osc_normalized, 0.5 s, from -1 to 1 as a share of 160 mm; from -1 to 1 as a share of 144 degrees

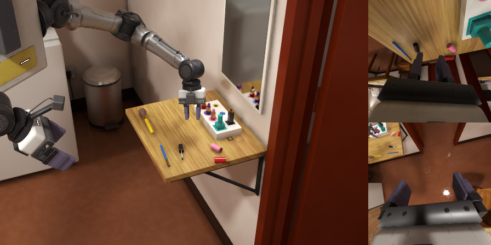R 505 -226 1319, 38 56 -73, 80 -59 -4, 94. L 427 495 951, 20 -26 -94, 91 40 8, 31. Base. Camera 1188 -824 2016, -42 69 -58, 85 52 1

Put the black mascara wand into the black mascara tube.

[0.000, 0.000, 0.000, 0.000, 0.000, 0.000, -1.00, -0.102, -0.278, -0.296, -0.065, -0.006, 0.075, 0.35, 0.000, 0.000, 0.000]
